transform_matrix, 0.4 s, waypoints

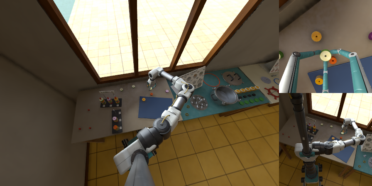R 479 -510 63, 1 -1 -100, -100 -9 -1, 36, tips 0 -24 199, 21 12 199, -21 12 199. Base. Camera 33 -49 1094, 40 -26 -88, -55 -83 0
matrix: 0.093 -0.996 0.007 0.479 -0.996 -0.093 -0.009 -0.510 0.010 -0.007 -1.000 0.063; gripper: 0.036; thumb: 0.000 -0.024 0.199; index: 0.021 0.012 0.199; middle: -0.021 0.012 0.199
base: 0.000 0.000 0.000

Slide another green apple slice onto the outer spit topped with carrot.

matrix: 0.093 -0.996 0.001 0.430 -0.996 -0.093 -0.002 -0.355 0.002 0.000 -1.000 0.096; gripper: 0.021; thumb: 0.000 -0.014 0.196; index: 0.009 0.005 0.196; middle: -0.009 0.005 0.195
